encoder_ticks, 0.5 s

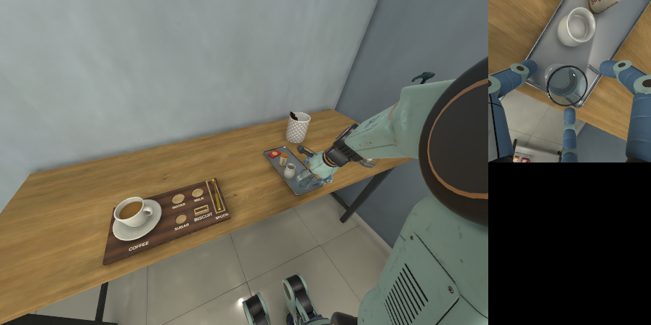R joints 37 -2 122 39 32 16, 406 -220 78, 42 -6 -90, 11 -99 11, 84, tips 0 -51 147, 43 24 147, -43 25 147. Torso joints 52. Base. Head -22 43. Camera 91 179 550, 68 -27 -68, -37 -93 0
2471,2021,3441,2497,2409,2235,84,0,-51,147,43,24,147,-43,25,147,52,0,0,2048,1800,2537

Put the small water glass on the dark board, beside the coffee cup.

2465,2048,3463,2550,2369,2178,45,0,-34,147,25,15,147,-24,14,147,52,0,0,2048,1800,2536
